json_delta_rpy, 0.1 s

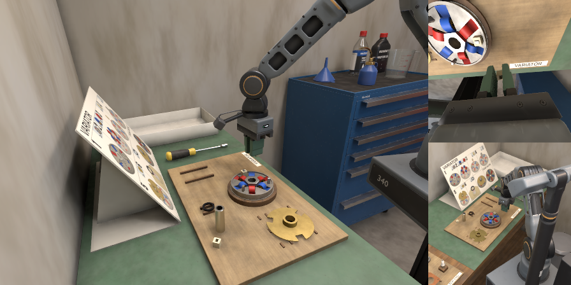R 476 -185 90, 0 -1 -100, 37 -93 1, 13. Camera 632 417 403, -7 -90 -42, -99 10 -5

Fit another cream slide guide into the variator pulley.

{"arm": {"position": {"x": -0.8, "y": 13.4, "z": -0.8}, "rotation": {"roll": -0.3, "pitch": -0.1, "yaw": -4.1}, "grip": 0.10}}
